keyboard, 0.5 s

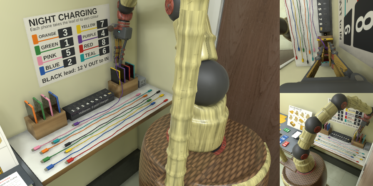R -109 498 1191, -15 98 -14, -71 -1 70, 11. Base. Camera 695, 0 51 86, 100 0 0

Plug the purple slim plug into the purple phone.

> d2 f1 s4 x5
